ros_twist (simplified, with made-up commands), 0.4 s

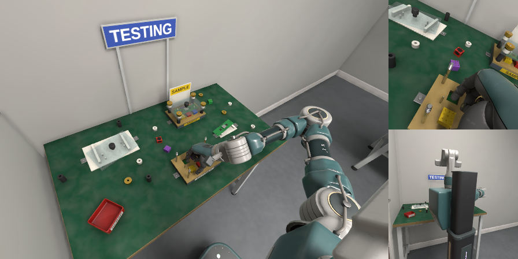R 440 -136 839, 5 28 -96, 99 -17 0, 31, tips 15 15 126, 16 80 127, 6 43 82, -10 40 65, -21 39 59. Base. Camera 245 173 1460, 39 -54 -75, -73 -68 12

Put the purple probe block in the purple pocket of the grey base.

twist: {linear: {x: 0.000, y: 0.000, z: 0.000}, angular: {x: 0.00, y: 0.00, z: 0.00}}
gripper: {position: 0.096}
thumb: {thumb_x: 0.000, thumb_y: -0.048, thumb_z: -0.007}
index: {index_x: 0.019, index_y: 0.044, index_z: -0.007}
middle: {middle_x: 0.003, middle_y: 0.132, middle_z: 0.072}
ring: {ring_x: 0.000, ring_y: 0.000, ring_z: 0.003}
little: {little_x: 0.000, little_y: 0.000, little_z: 0.000}
cmd_vel: {linear: {x: 0.000, y: 0.000}, angular: {z: 0.000}}
